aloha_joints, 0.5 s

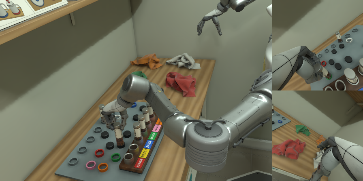R joints 22 138 -15 137 103 -37 48, 471 -399 1102, 0 0 -100, 100 0 0, 104, tips 9 -10 133, 25 112 135, 7 113 135, -11 113 131. L joints 47 91 -43 122 64 -66 60, 608 435 978, 1 1 -100, -99 -14 -1, 22, tips 15 -31 134, 26 -69 135, 6 -69 135, -11 -47 60. Torso joints 621. Base. Camera 64 1085 1602, 48 -73 -49, -86 -49 -12
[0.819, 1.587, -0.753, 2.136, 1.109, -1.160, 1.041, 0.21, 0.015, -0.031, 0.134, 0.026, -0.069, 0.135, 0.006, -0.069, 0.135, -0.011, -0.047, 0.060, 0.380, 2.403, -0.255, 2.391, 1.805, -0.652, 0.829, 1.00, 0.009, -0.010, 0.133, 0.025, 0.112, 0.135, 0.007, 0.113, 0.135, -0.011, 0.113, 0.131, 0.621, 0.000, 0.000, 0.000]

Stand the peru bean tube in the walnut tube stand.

[0.742, 1.653, -0.744, 2.304, 1.055, -1.146, 1.180, 0.06, 0.015, -0.051, 0.128, 0.024, -0.059, 0.132, 0.006, -0.061, 0.132, -0.011, -0.046, 0.061, 0.378, 2.403, -0.254, 2.391, 1.802, -0.651, 0.831, 1.00, 0.009, -0.010, 0.133, 0.025, 0.112, 0.135, 0.007, 0.113, 0.135, -0.011, 0.113, 0.131, 0.621, 0.000, 0.000, 0.000]
